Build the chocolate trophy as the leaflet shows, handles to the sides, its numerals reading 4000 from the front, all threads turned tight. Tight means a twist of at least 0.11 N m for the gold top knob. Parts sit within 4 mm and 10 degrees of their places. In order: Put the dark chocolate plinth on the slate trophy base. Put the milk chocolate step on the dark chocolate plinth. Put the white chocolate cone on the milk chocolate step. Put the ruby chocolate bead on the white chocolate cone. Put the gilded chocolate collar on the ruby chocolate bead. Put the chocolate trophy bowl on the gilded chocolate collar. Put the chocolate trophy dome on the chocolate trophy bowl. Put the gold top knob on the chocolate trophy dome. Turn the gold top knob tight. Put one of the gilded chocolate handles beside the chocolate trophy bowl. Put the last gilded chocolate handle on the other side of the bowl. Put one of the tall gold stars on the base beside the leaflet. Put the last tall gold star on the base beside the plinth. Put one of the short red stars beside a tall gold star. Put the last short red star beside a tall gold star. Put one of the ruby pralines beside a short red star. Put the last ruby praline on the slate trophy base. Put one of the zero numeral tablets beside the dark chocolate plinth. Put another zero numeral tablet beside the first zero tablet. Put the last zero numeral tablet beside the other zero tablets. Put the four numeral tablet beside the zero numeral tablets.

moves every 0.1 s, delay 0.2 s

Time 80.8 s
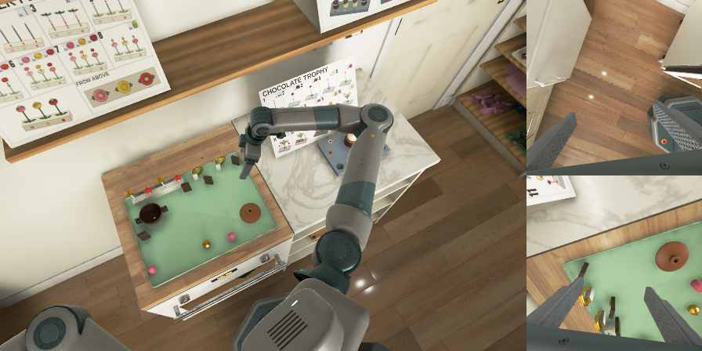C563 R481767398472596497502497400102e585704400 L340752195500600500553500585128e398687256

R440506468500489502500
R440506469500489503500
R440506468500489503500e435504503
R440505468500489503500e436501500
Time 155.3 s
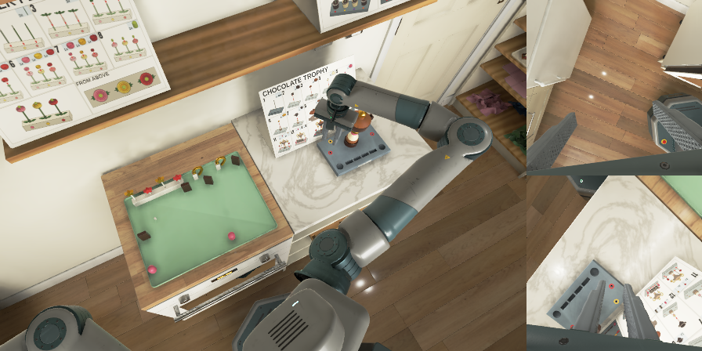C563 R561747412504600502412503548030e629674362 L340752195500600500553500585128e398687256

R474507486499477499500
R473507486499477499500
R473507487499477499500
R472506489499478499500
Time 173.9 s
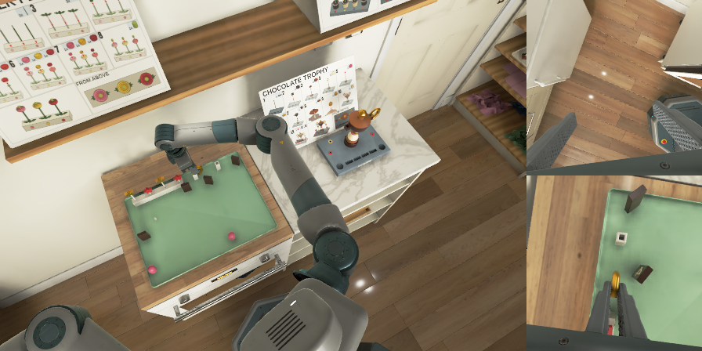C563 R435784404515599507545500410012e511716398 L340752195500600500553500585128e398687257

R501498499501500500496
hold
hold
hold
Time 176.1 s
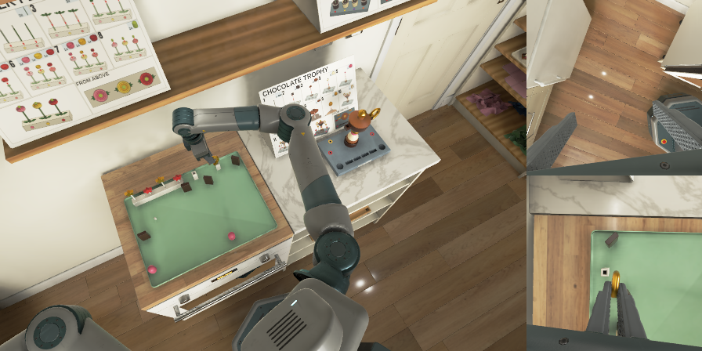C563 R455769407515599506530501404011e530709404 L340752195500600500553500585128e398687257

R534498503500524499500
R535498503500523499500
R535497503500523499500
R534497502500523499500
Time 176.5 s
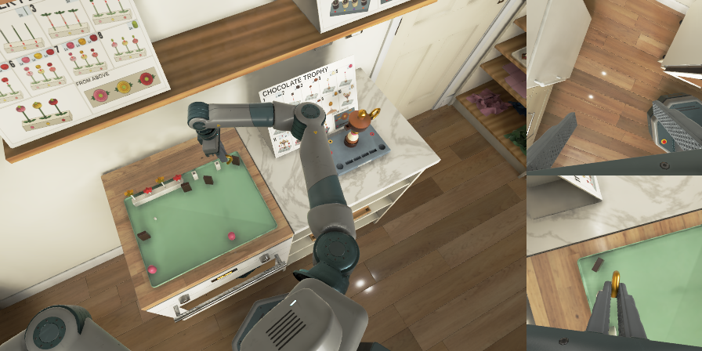C563 R467768408517599500501500400011e541710406 L340752195500600500553500585128e398687257

R533497503499524499500
R533498502499524499500
R533498503499523499500
R533498503500523499500
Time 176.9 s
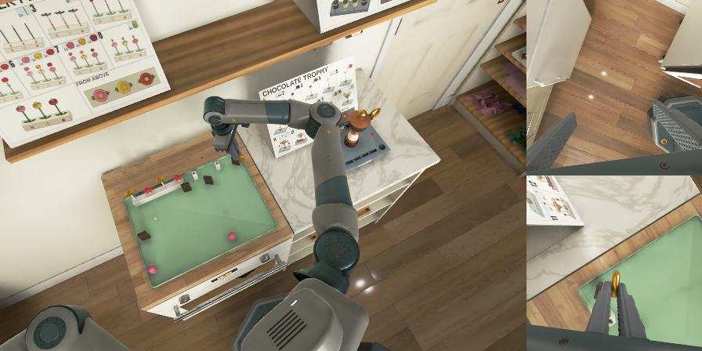C563 R479768409517598495472500404011e552710406 L340752195500600500553500585128e398687257

R533497503500523499500
R533497502500523499500
R533497502499524499500
R533497503499524499500
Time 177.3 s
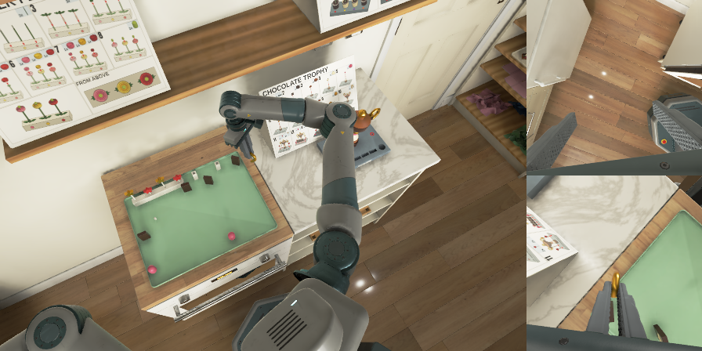C563 R491768411516598490446500416011e564709405 L340752195500600500553500585128e398687257

R533497503499524499500
R533497503500523499500
R532497503500523499500
R532497503499523500500
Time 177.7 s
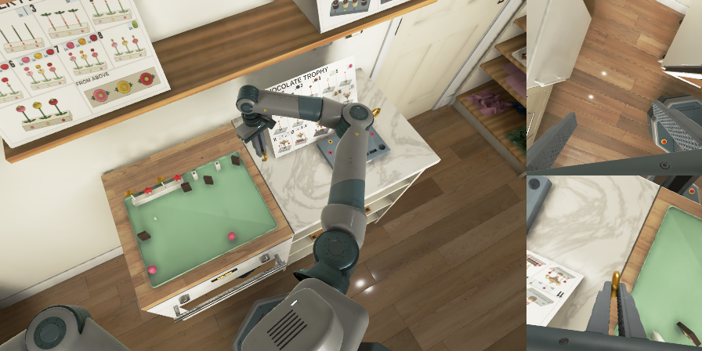C563 R502767412513598484424500435011e576708403 L340752195500600500553500585128e398687256

R532496504499523500500
R532496504499523500500
R532495504500524499500
R531494504500524499500
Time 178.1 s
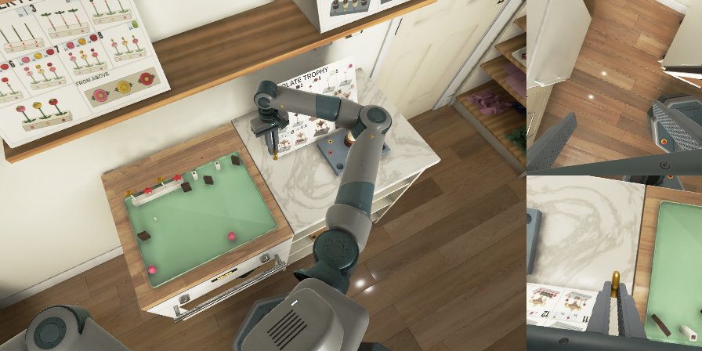C563 R514766414509598480409500460011e589706399 L340752195500600500553500585128e398687256

R531494505499523499500
R531494506499523500500
R531493506499523500500
R531492506500524500500e527496485
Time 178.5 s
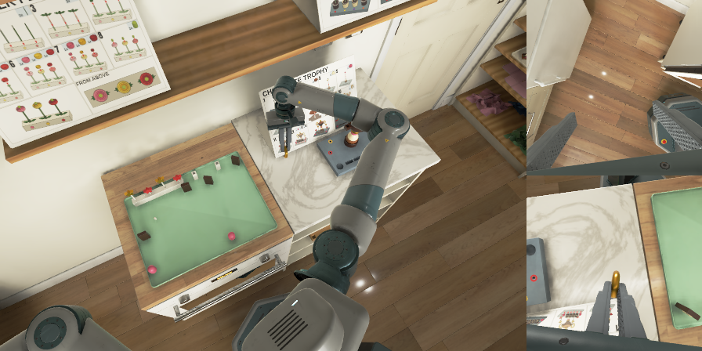C563 R525765415503598478401501488011e600704393 L340752195500600500553500585128e398687256

R531492506500523500500e525499485
R530491507500523500500
R530491507499523500500
R530490508499524500500
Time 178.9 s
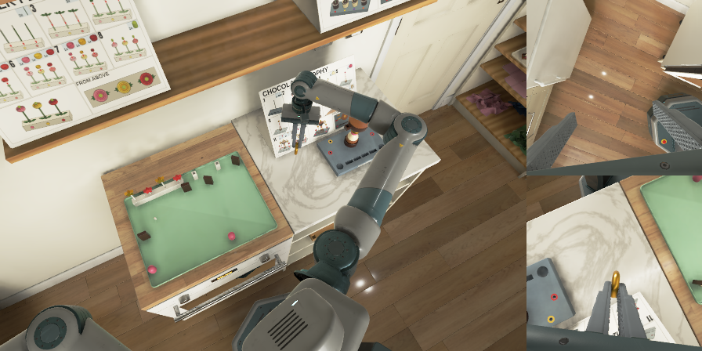C563 R536763418497597477401500517011e610702387 L340752195500600500553500585128e398687256

R530489508499524500500
R529489509500523500500
R529488509500523500500
R529488509500523500500
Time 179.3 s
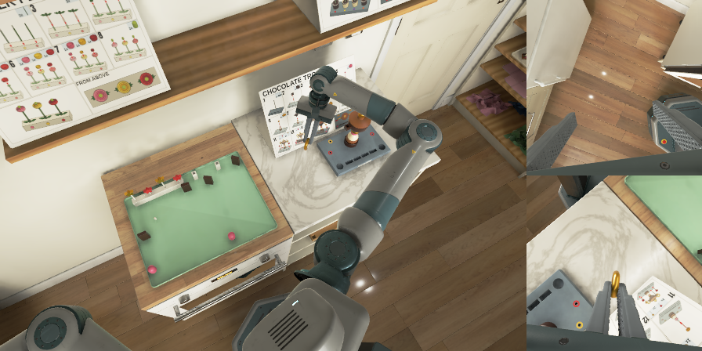C563 R546760421490597478410500544011e618701381 L340752195500600500553500585128e398687256

R529487510500524500500
R529486510500524501500
R530485511500523501500e513500487
R533484512499523501500
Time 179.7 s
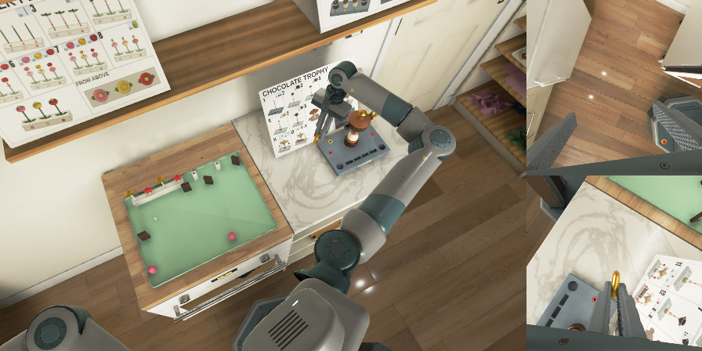C563 R556756425484597482427501568011e625699374 L340752195500600500553500585128e398687256

R539482514499520500500
R544481515500516500500
R541482514
R534485510501504500500
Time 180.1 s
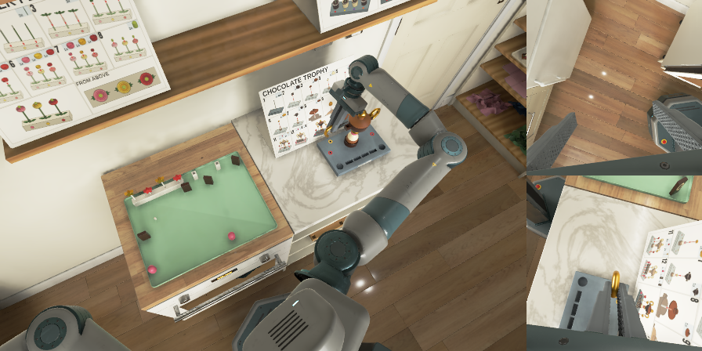C563 R568751429478597486449501586011e630699369 L340752195500600500553500585128e398687256

R520490506
hold
R503498500500500499500
hold
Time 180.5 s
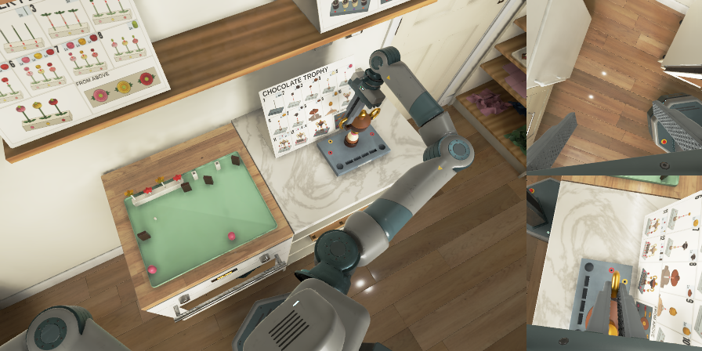C563 R581746434477597488456500590011e632697366 L340752195500600500553500585128e398687256

hold
R501501498
R501504499e500506500
R502506499e500505500
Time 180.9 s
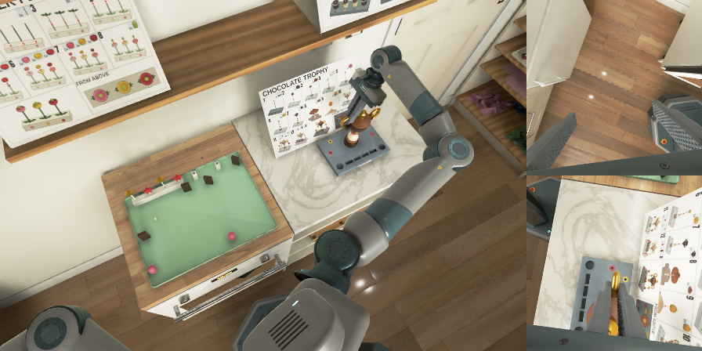C563 R581746434477597488456501590011e632697366 L340752195500600500553500585128e398687256

R502506499
R502506499
R501506499
R501506499
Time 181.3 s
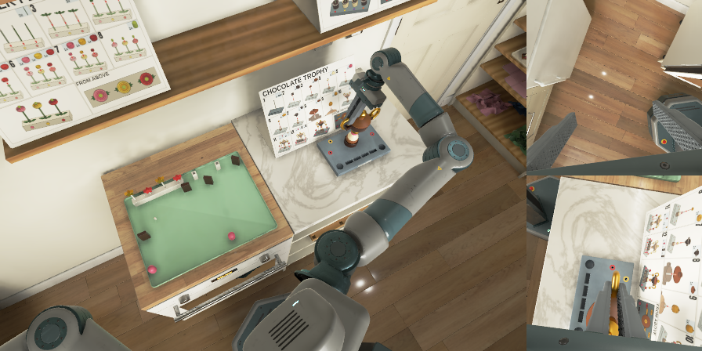C563 R582748434477597488456501590011e632698366 L340752195500600500553500585128e398687256

R501507498
R501507498501501500500
R501508499
R501505499
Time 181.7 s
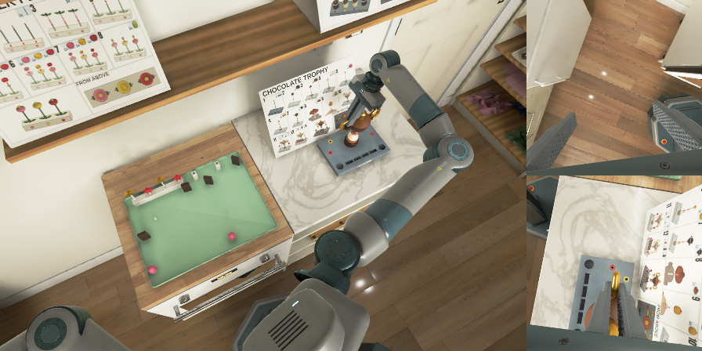C563 R582751434477597488456501590011e633698366 L340752195500600500553500585128e398687256

hold
hold
hold
R501499499500500500510
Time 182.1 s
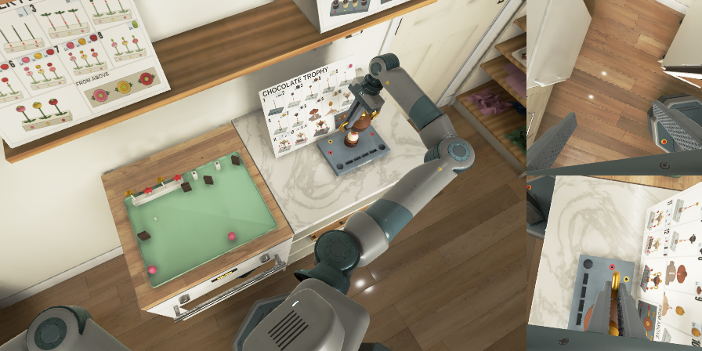C563 R582753434477597489456500590011e633699365 L340752195500600500553500585128e398687256

R501499499500500500509
hold
hold
hold
hold
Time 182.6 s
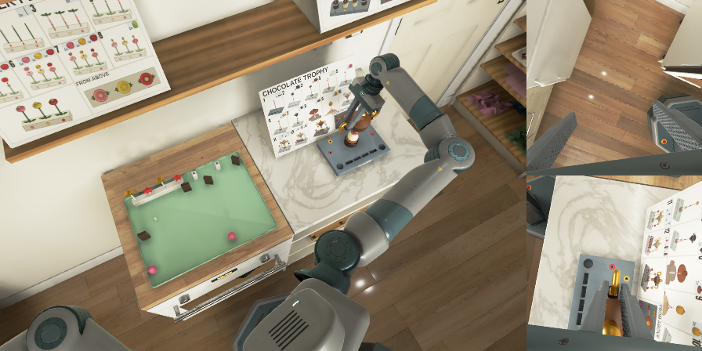C563 R582753434477597489456500590020e633699365 L340752195500600500553500585128e398687256

hold
hold
R499499498
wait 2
R500498498
hold
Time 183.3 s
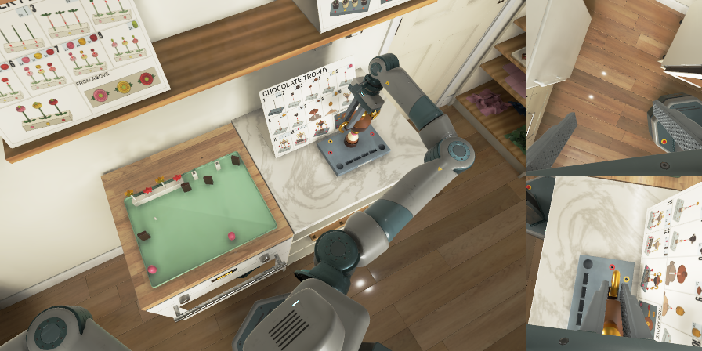C563 R582753434477597489456500590020e633699365 L340752195500600500553500585128e398687256

hold
R497489497
R491481494
R479479487
R467485481e496501505
R457500476e496503505
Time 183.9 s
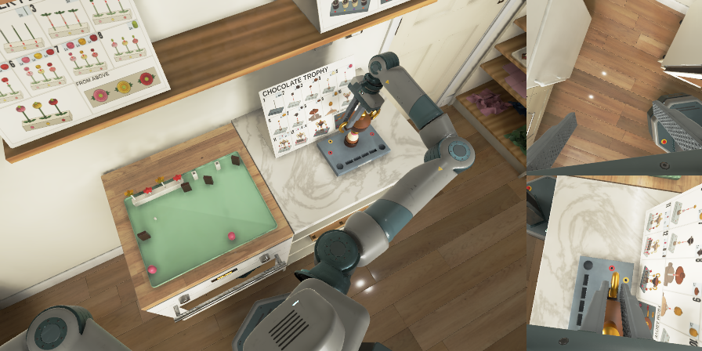C563 R580750434477597489457500590020e633698365 L340752195500600500553500585128e398687256

R452516473e495506507
R451528473
R449532475500499500510
R448533478
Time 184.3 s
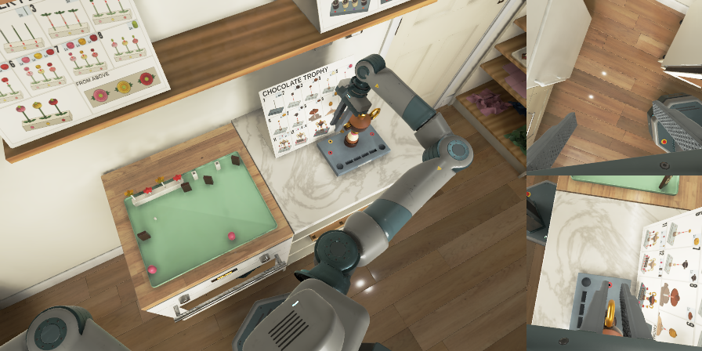C563 R567749427478597489457500590020e632699366 L340752195500600500553500585128e398687256

R446531481
R443525483e476506525
R440518483e470508529
R438510484500500500500
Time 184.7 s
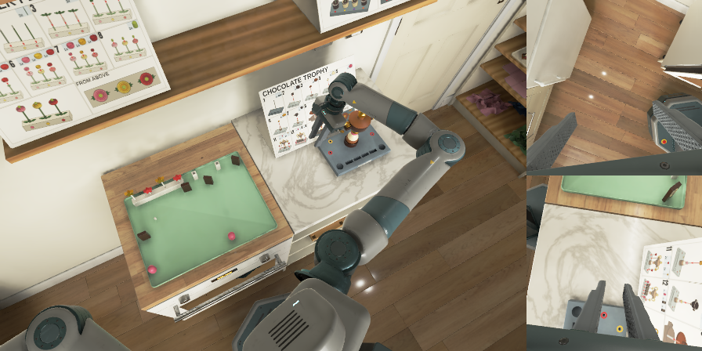C563 R548761419478597489456500590030e628699371 L340752195500600500553500585128e398687256

R437506484
R437503484
R436501483
R436500483501500500500
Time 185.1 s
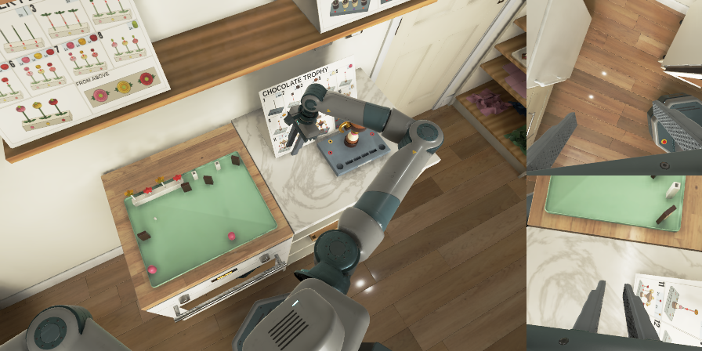C563 R526766414479597489456501590030e616701382 L340752195500600500553500585128e398687256

R436499483
R436499484
R436498484
R436497484
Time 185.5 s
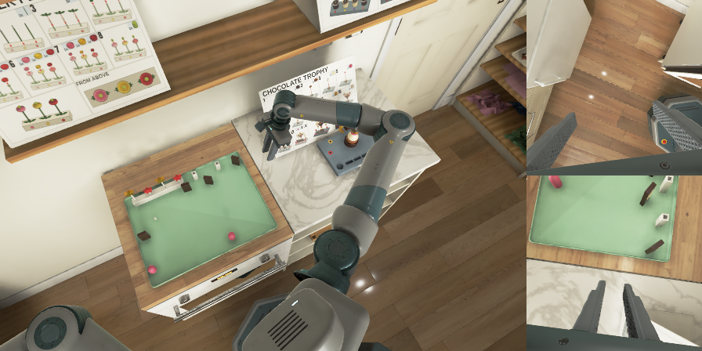C563 R504767409479597489456500590030e600704393 L340752195500600500553500585128e398687256

R437497484501500500500
R437497484e436505516
R436497484e432502513
R436497484500500500500
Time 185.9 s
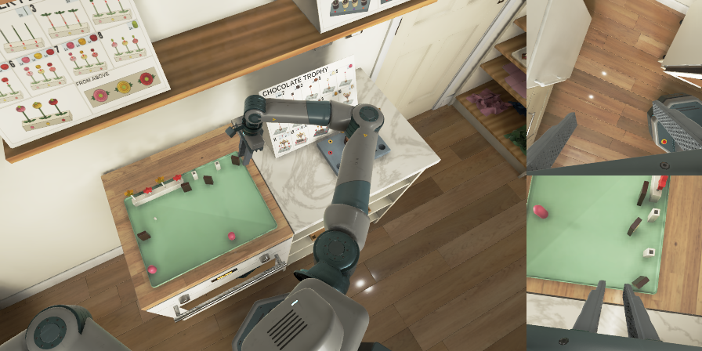C563 R481767405480597490456500590030e579707402 L340752195500600500553500585128e398687257

R436497484
R437496484501500500500
R437497483
R437497483
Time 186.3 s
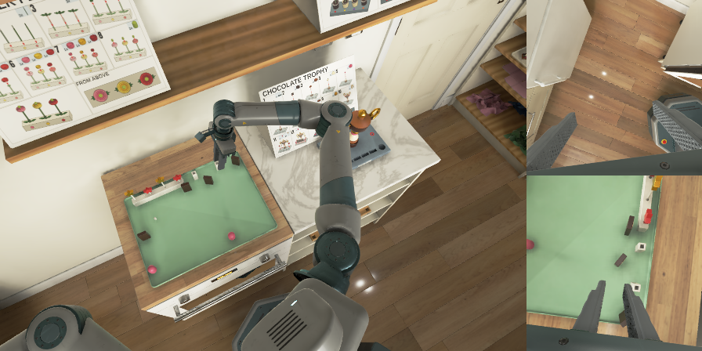C563 R458766400480597489456501590030e556708406 L340752195500600500553500585128e398687257

R436497484501501500500
R436497484
R437497484501500500500
R440497484
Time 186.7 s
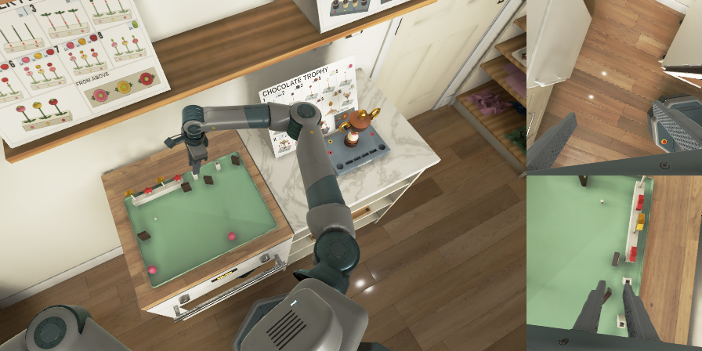C563 R435766395481598490456501590030e533709405 L340752195500600500553500585128e398687257

R444497486
R454498488
R465498491
R480498495
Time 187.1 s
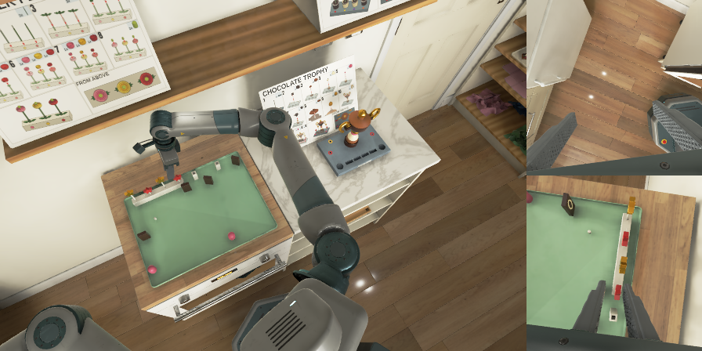C563 R413765390482598490456501590030e510708399 L340752195500600500553500585128e398687257

hold
hold
hold
R501499499
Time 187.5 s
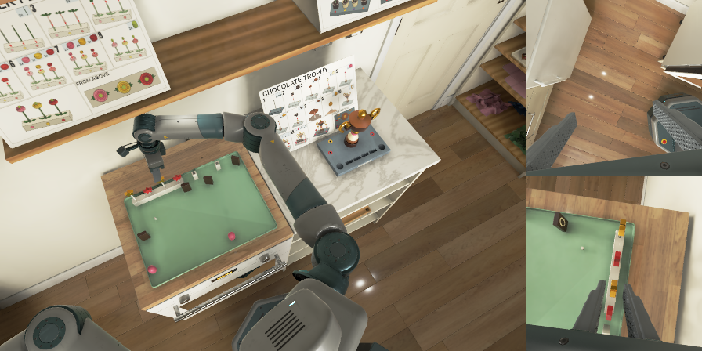C563 R403765388482598491456500590030e501708395 L340752195500600500553500585128e398687257

hold
hold
R502506500
R503514500500499500500
R503521500
